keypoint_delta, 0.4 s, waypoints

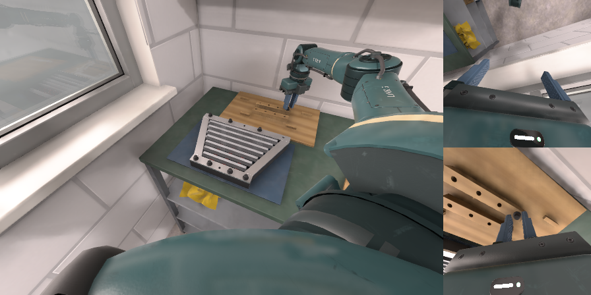R 293 423 645, 0 100 0, 94 0 34, 20. L -386 160 100, 0 100 0, -82 0 -57, 110. Base. Head -35 47. Camera 472, 0 73 68, 100 0 0

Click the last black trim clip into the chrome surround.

R500505500500500500500500500 L500500500 B500500500
